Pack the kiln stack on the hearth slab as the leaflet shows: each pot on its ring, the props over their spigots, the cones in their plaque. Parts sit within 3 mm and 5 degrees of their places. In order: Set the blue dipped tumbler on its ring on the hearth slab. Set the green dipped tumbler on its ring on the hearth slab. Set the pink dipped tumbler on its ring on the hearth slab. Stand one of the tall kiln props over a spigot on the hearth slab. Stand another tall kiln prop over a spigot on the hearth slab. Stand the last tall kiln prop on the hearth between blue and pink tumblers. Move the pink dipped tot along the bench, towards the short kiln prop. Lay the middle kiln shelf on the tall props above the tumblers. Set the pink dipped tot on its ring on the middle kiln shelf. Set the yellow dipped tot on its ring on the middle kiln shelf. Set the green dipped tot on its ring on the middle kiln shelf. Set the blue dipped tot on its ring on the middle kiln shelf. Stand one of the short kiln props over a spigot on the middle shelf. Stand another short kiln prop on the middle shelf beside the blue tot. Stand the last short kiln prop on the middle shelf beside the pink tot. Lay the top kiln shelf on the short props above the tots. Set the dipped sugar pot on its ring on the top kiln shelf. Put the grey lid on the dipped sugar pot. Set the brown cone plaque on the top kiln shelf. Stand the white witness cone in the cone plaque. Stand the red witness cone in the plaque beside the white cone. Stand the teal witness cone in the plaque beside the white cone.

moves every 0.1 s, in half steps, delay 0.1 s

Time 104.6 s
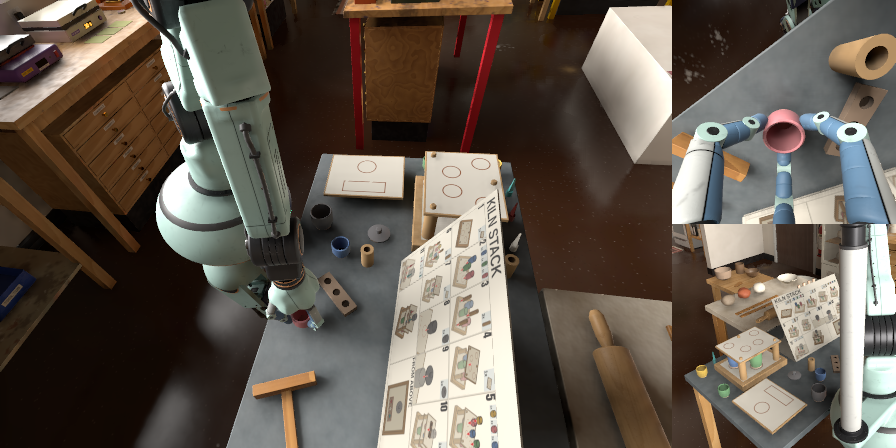C550 R471662330500600500596500529040t500471646i525514646m477513646e465514352

R556454548501502499500
R569456558501504499500
R574460562
R575462563500502500500
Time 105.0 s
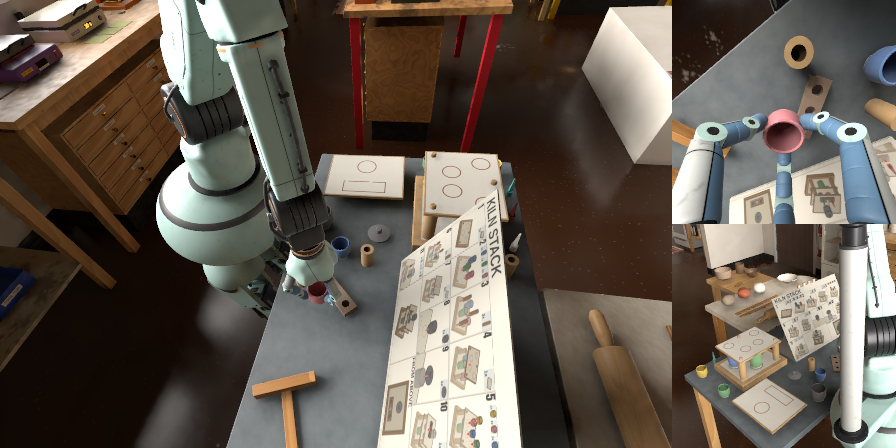C550 R483652341500600500596500528040t500471646i525514646m477513646e468507367

R577462564501504499500
R577462564501504499500
R575464563
R577462564503504500500
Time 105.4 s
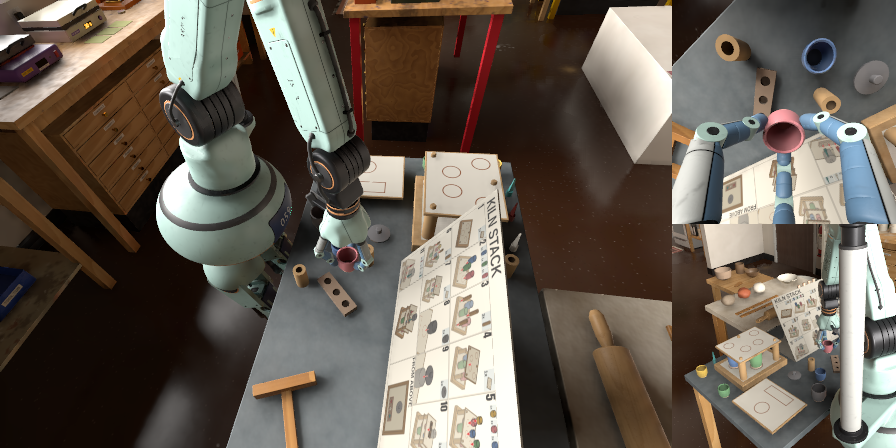C550 R500644355500600499597501525040t500471646i525514646m477513646e469503380

R577462564
R575464563501502499500
R578464563501504499500
R580462564
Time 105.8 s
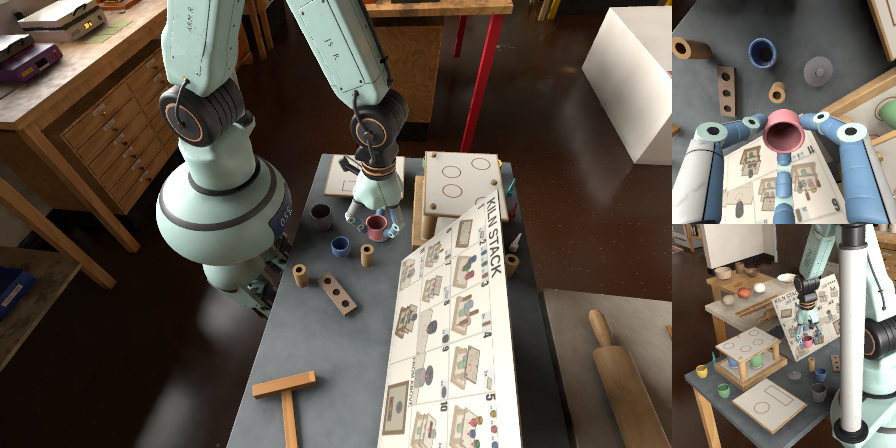C550 R516636369500600499597501523040t500471646i525514646m477513646e471502389

R577464564501502499500
R574468565501504499500
R577474564
R580482567503502500500
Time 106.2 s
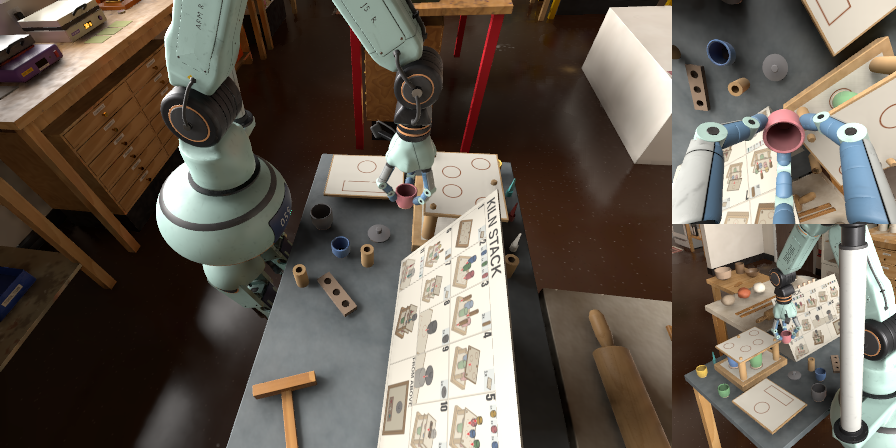C550 R533628384500600499598501520040t500471646i525514646m477513646e475503395

R580494567503504500500i489495496m510493496
R580502567501504499500
R575506563
R567508558501502499500
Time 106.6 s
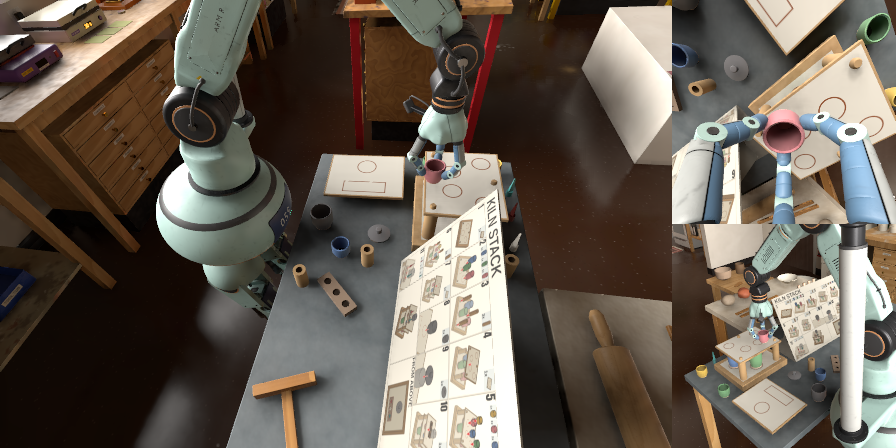C550 R550627399499600500598501518040t500471646i524514646m477513646e485510401

R554510548
R539514534501502499500
R522516518
R509514505
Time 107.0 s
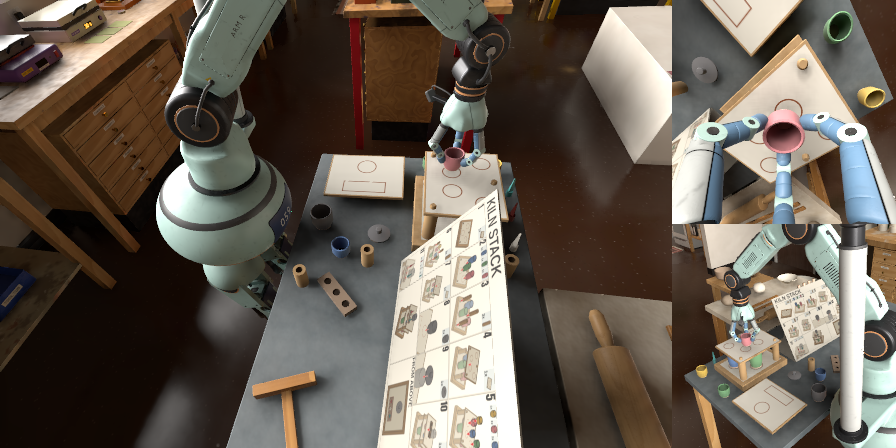C550 R561629408499600500599501516040t500471646i524514646m477513646e492515404

R500510500
hold
hold
hold
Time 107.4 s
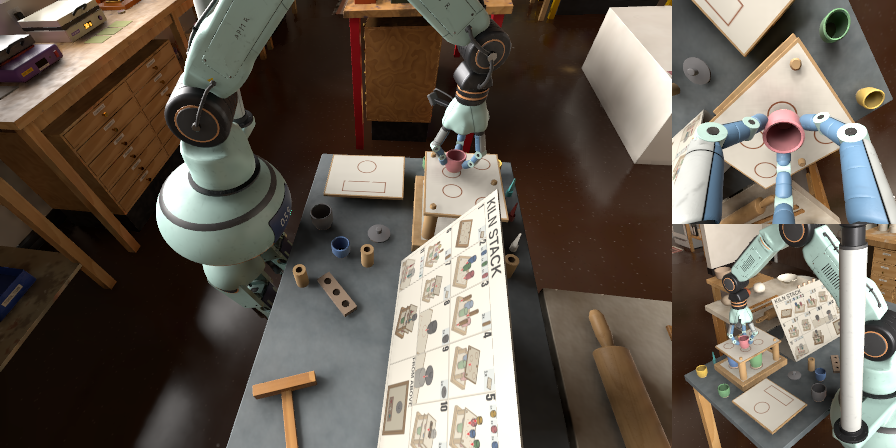C550 R561631408500600500599500516040t500471646i524514646m477513646e492516404

R499502499
R494504500
R494506500
R497508500
R500510500
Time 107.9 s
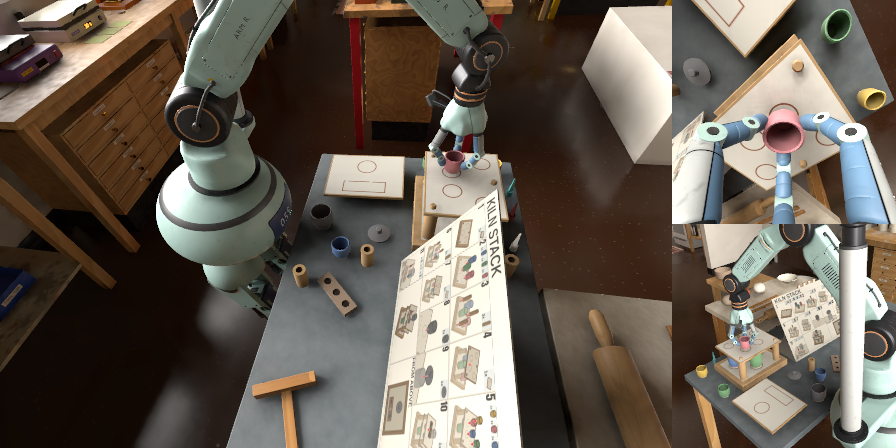C550 R560632408500600500599500516040t500471646i524514646m477513646e493516404

R500510500
R500510500
hold
R500498500
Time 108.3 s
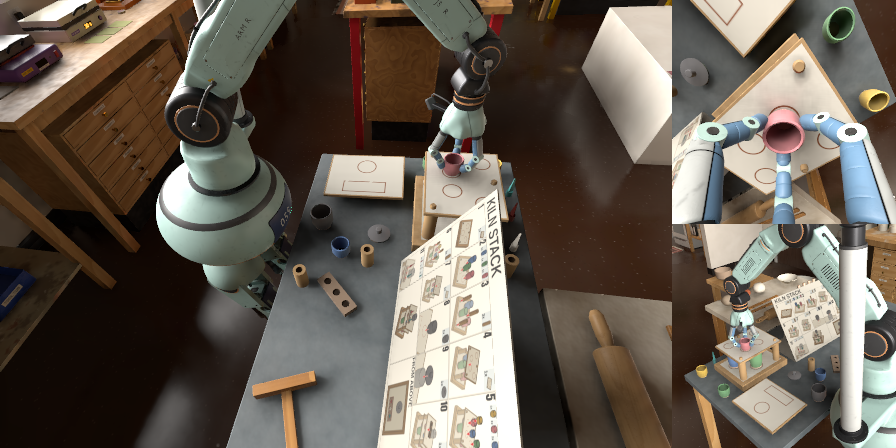C550 R560634408500600500599500516039t500471646i524514646m477513646e493516404

Rt500508497i490494496m511495496
R500500500
hold
hold
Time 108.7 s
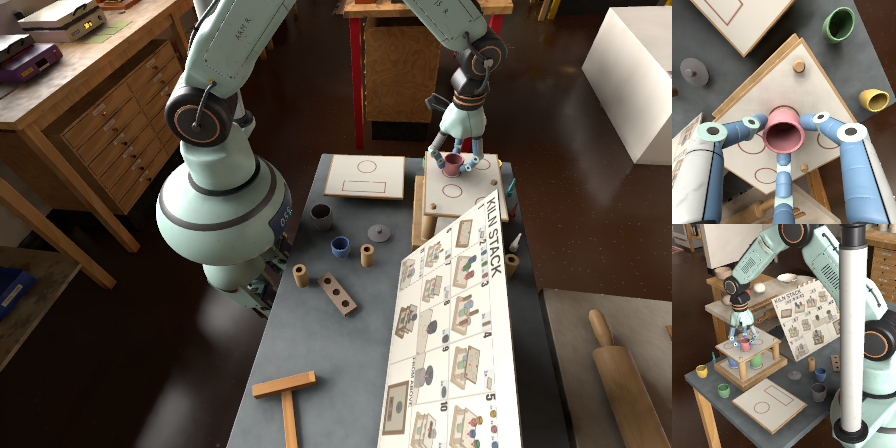C550 R560634408500600500599500516039t500471646i524514646m477513646e493516404

hold
Rt500505498i494496498m506496498
Rt500501500i499499500m501499500
Rt500498500i501501500m498501500
Rt500497500i502502500m497502500
hold
Rm499501500
R500494500t500498500i503502500m495503500
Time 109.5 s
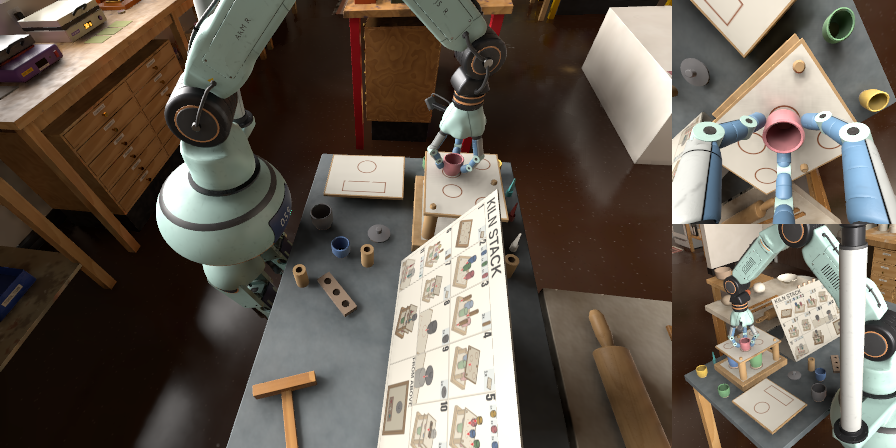C550 R560634408500600500599500516046t500468646i527516646m474515647e493516404

R500476500t500497500i503502500
R507458507t500494500i506503500m493504500
R522448518
R540456530
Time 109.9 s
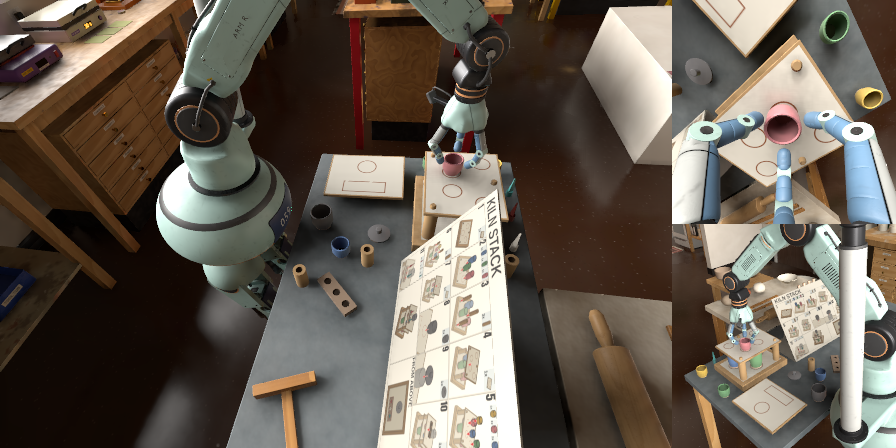C550 R561627409500600500599500516057t500463646i531518646m468518647e491514405

R565482548
R578510560
R581532563
R575544560
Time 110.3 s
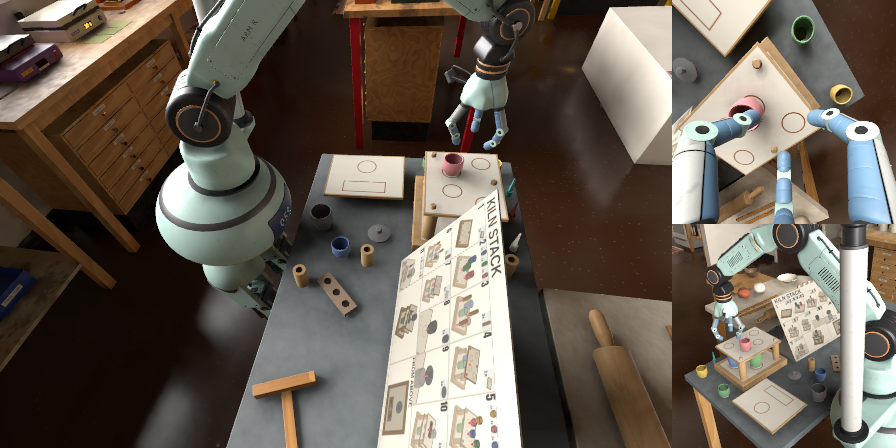C550 R575625420499600500599501516061t500461646i533519646m466520647e501525410

R572556557
R568564553
R561574546500500497500
R553578540
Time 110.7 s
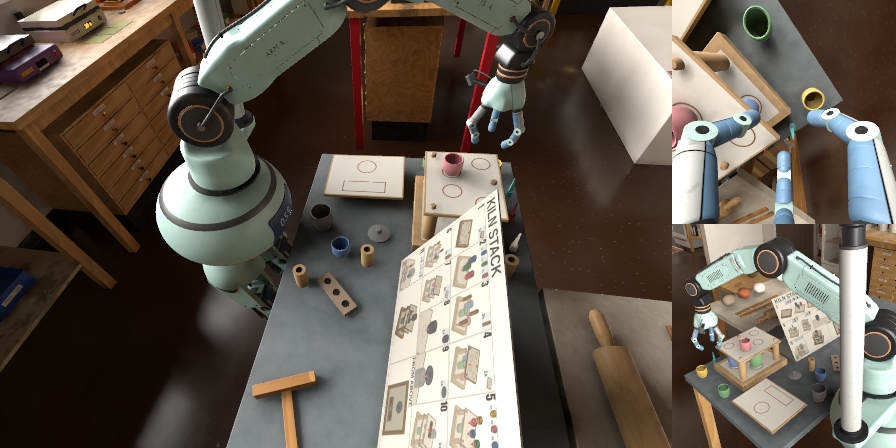C550 R591637432499600500599501516061t500461646i533519646m466520647e513546417

R542572531
R532564525
R520548514
R509534505
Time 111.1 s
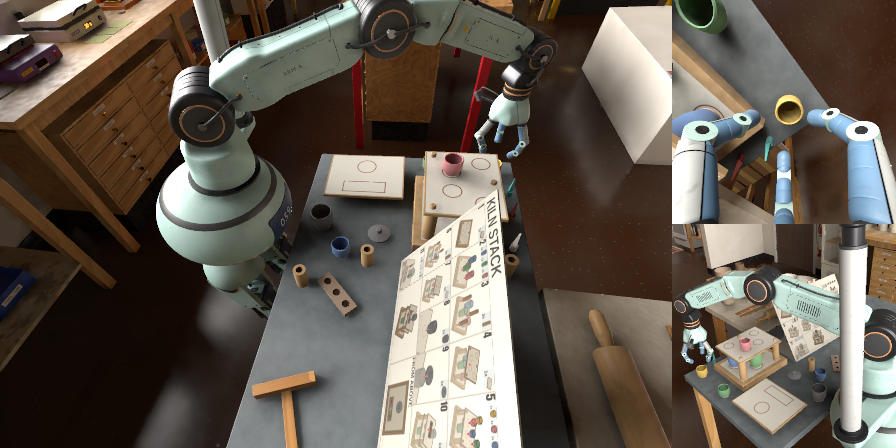C550 R599652439499600500599501516061t500461646i533519646m466520647e519565421

R503518503
R500510500
hold
hold
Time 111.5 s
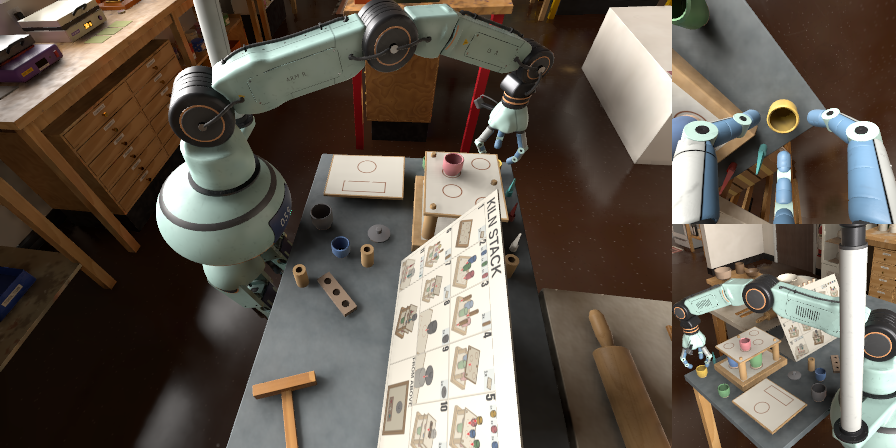C550 R600656439500600500599500516061t500461646i533519646m466520647e519566421

R500500500
hold
R500506500
R500520500
R500532500
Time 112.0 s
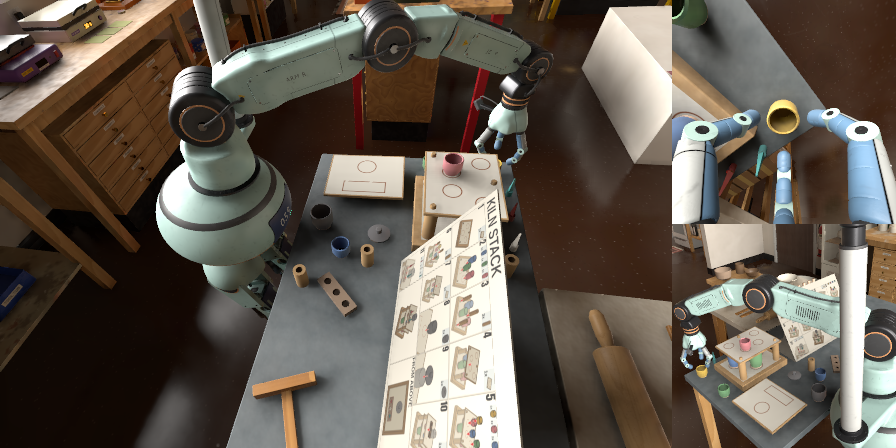C550 R600658439500600500599500516061t500461646i533519646m466520647e519567421

R499536499
R499532499t500504501i496498501m504497500
R500524500
R500514500t500504500i496498500m505497500
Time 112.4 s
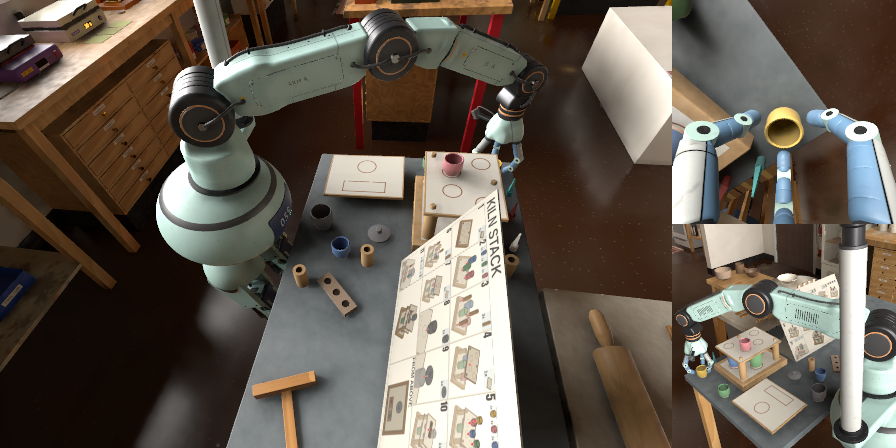C550 R599664439500600500599500516055t500464647i531518647m469518647e520572421

R500506500t500506500i495497500m505498500
R500502500i495497500m505498500
Rt500505500i495497500m505497500
Rt500505500i495497500m504497500
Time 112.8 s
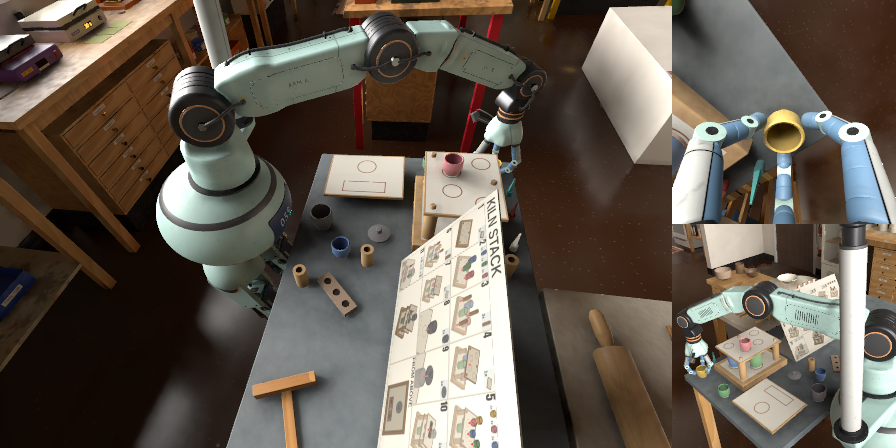C550 R599665439500600500599500516044t500470647i526515647m474515647e520572421

Rt500501500i495497500m502499500
Rt500503499i495497498m504498498
Rt500507497i492495496m509495496
Rt500510496i488493494m512493495
R500494500
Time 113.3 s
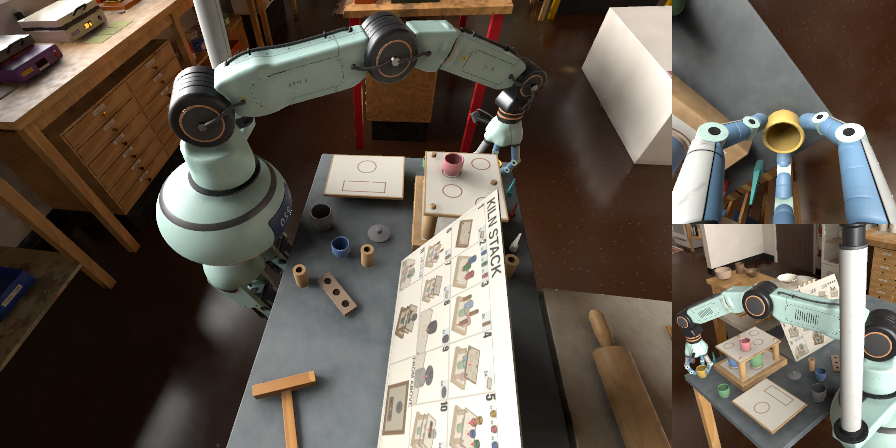C550 R599665439500600500599500516040t500471647i524514647m475514646e520572421

R499476499
R497456497500502500500i489494496
R494436492
R491420486501504501500
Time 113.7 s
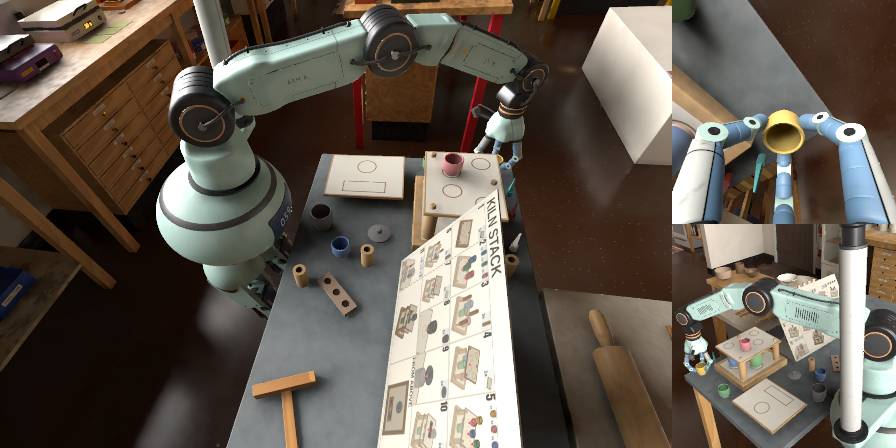C550 R599659439500600500599500516040t500472646i524514646m476514646e519564420

R485412483501508501500
R483406481499510501500
R481402476499510501500
R474414467499512501500
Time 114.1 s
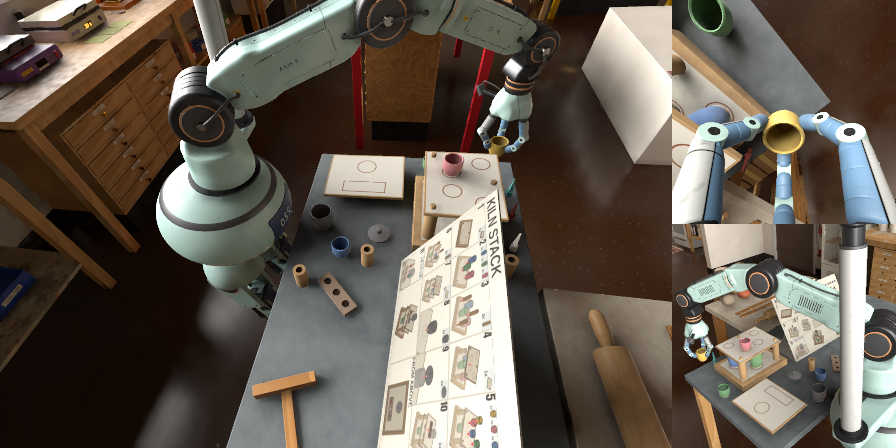C550 R596639435500600500600500510040t500472646i524514646m476514646e514548417

R459438450499518501500
R447462436500526500500
R444484434501528501500
R450498439500524503500
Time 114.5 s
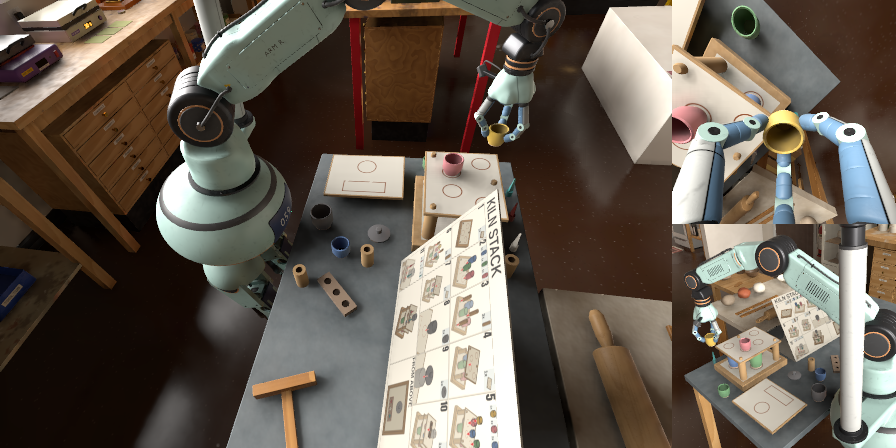C550 R586627423501600500600499494040t500472646i524514646m476514646e505531410

R462508453499518501500
R474512470499512501500
R487516485
R497514494500502500500
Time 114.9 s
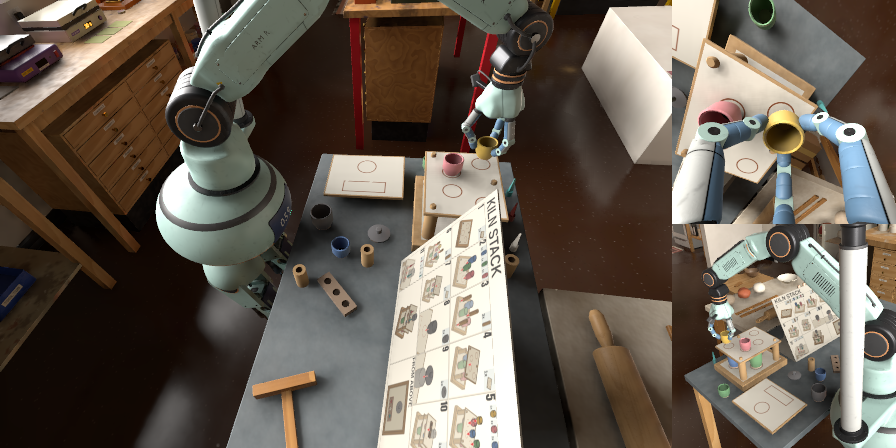C550 R579629414500600500598500482040t500472646i524514646m476514646e502527407

R500508500
hold
hold
R500500500
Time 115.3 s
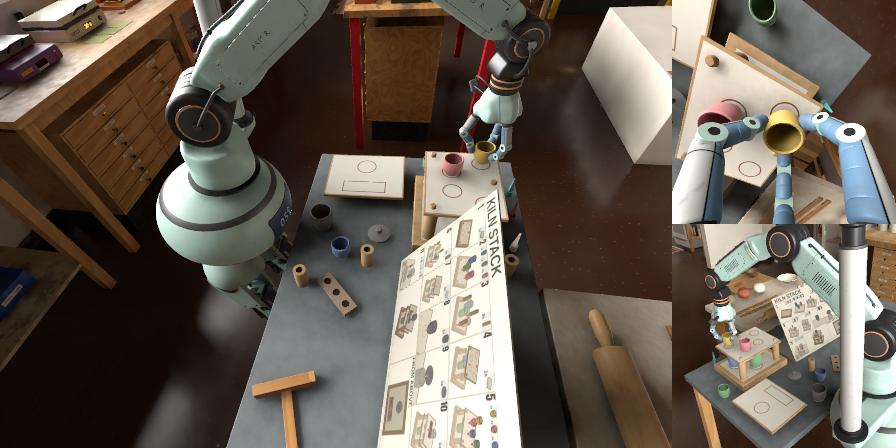C550 R579630414500600500598500481040t500472646i524514646m476514646e503527407

R501502501
hold
R500504503
R499508501
R500512500
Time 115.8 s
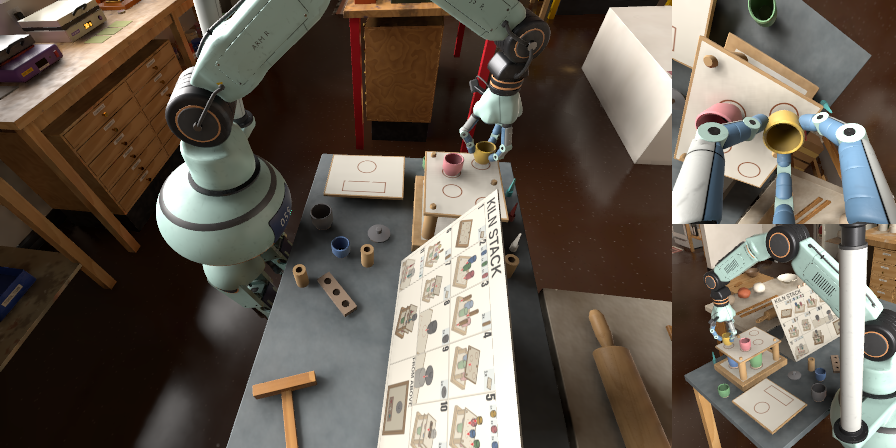C550 R579631414500600500598500481040t500472646i524514646m476514646e503527407

R500512500
R500512500
R500510500
R500506500
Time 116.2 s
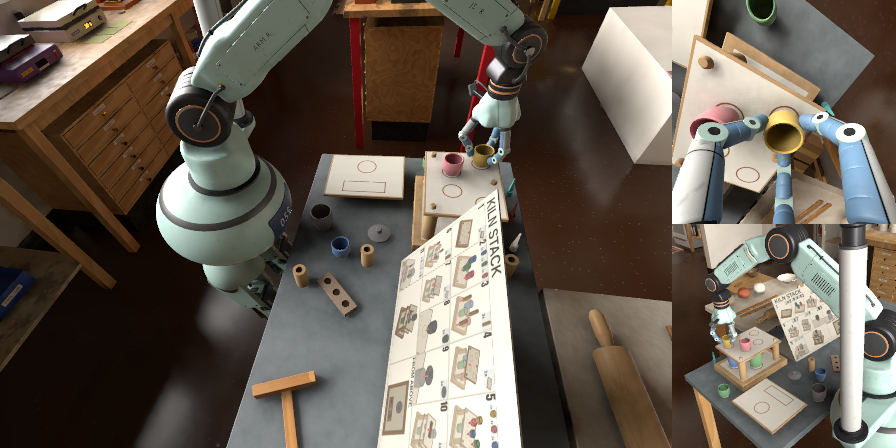C550 R579634414500600500598500481040t500472646i524514646m476514646e504528407

R500500500
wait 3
R500500500
hold
Rt500505499i493496498m507496498
Rt500501500i499499500m501499500
Rt500498500i501501500m499501500
Rt500497500i503502500m497502500
hold
